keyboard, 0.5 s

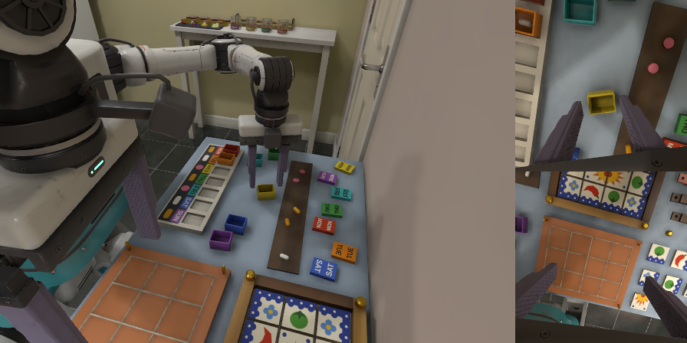R -134 281 169, 0 100 0, -14 0 -99, 128. L 33 456 543, -1 100 0, 99 1 13, 55. Base. Camera 504, 2 62 78, 100 -3 0

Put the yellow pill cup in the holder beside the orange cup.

L> d1 f7 s1
